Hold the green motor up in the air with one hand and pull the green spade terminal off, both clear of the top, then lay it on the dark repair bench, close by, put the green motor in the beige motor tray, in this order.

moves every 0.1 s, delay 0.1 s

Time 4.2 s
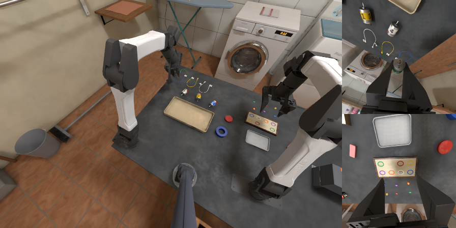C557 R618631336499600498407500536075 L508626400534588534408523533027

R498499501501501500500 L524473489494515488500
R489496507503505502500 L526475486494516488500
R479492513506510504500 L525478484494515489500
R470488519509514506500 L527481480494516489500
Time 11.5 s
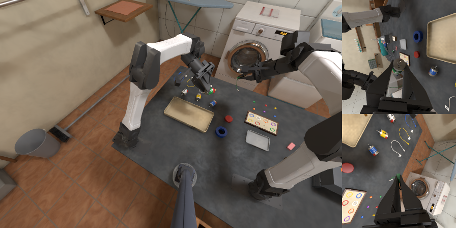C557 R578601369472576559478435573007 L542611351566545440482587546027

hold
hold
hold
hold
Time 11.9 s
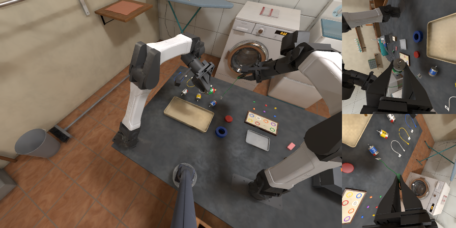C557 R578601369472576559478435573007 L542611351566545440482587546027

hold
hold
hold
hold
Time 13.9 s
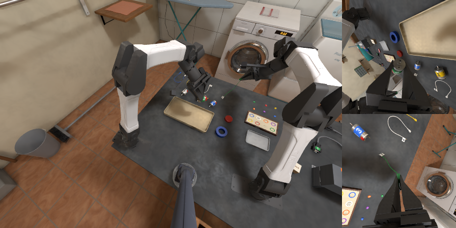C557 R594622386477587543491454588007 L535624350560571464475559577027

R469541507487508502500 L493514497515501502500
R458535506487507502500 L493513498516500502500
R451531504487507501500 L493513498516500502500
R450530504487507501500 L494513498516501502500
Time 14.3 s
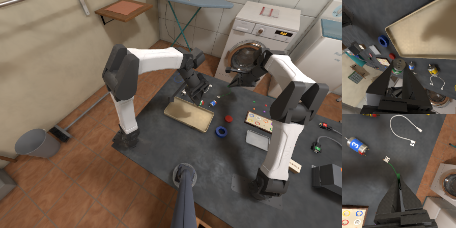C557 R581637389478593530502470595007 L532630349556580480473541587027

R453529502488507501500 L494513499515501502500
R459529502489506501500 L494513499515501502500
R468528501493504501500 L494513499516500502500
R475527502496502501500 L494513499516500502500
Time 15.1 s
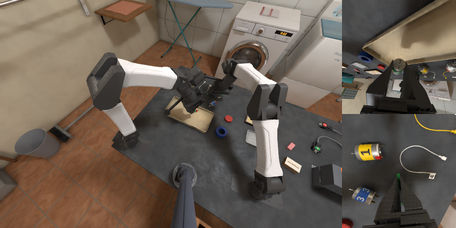C557 R558655391478596517512486598007 L526642348549586512473502596027

hold
hold
hold
hold
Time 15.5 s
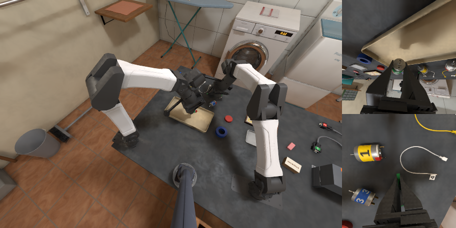C557 R558655391478596517512486598007 L526643348549586513473501596027

R499506499499500499514
hold
R499506497
hold
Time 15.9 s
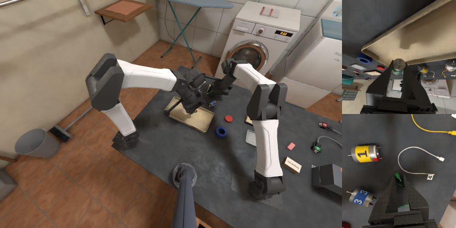C557 R558654392478596519513484598021 L526643348549586513473501596027

R499504495
R500496494 L503500500
R502486494 L503504500
R508476492 L502508501501500499500
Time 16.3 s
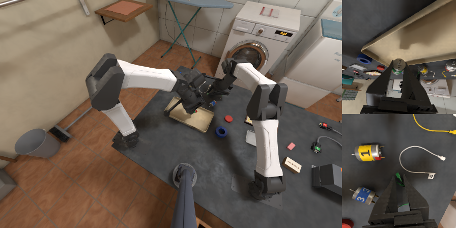C557 R558653391478596517513486598021 L526644348549586513473500596027

R518469488 L503511501
R530467484 L503515500
R539469481 L502517501
R542475478 L502516501
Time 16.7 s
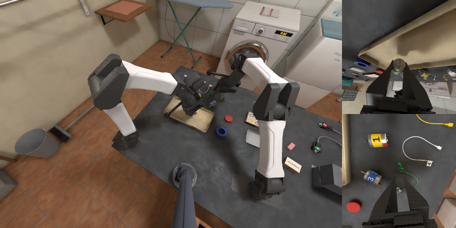C557 R566643386479597515512487598021 L526649348549586514473500596027

R543479476 L503514500
R542481475 L502510502
R540482477 L502507502
R536484479
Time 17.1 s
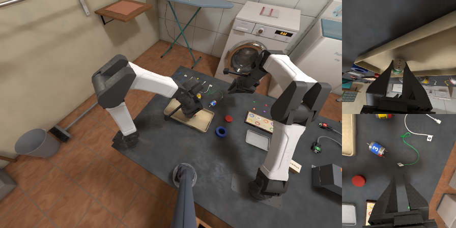C557 R583635377479597516512486598021 L526654348549586514473500596027

R528487484
R516491490 L501502500
hold
hold
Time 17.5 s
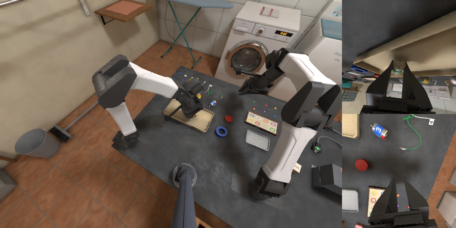C557 R593632372479597516512486598021 L526654348549586514473500596027

hold
hold
L500501500500500500519
L500498500
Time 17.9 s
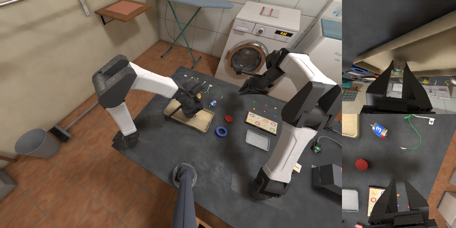C557 R593632372479597516512487598021 L526654348550586514473500596027

L497490499
L494480500
L490469500
L486463501
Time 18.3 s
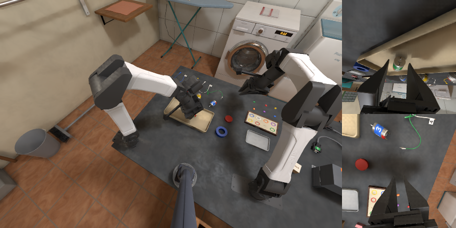C557 R593632372479597516512487598021 L524650348549586513473500596046

L478463501
L473465500
L473470499
L478475499
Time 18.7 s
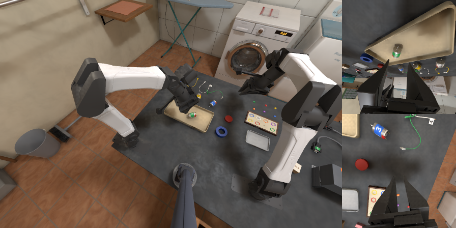C557 R593632372479597516512487598021 L516636348549586514473500596046

L487485500
L494493500
hold
hold
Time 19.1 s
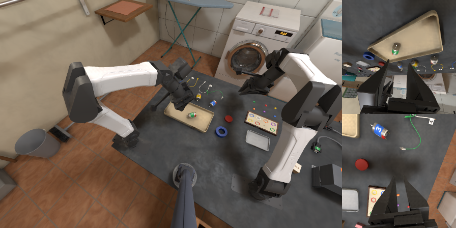C557 R593632372479597516512487598021 L511632348549586514473500596046

hold
hold
hold
hold
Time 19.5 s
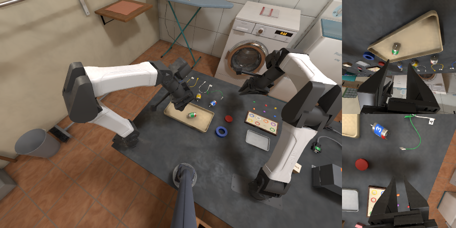C557 R593632372479597516512487598021 L511632348549586514473500596046

hold
hold
hold
hold
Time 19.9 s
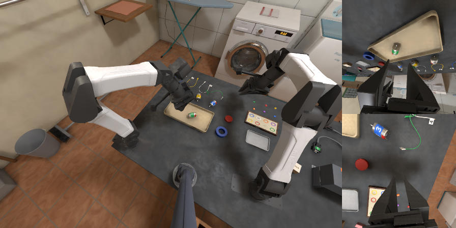C557 R593632372479597516512487598021 L511632348549586514473500596046

hold
hold
hold
hold
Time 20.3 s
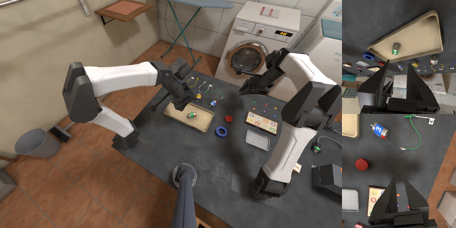C557 R593632372479597516512487598021 L511632348549586514473500596046

hold
hold
hold
hold
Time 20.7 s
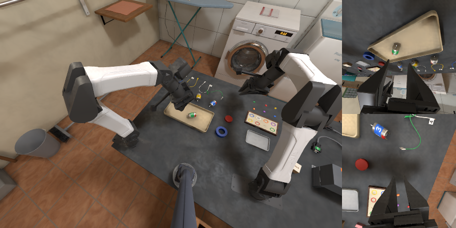C557 R593632372479597516512487598021 L511632348549586514473500596046

done
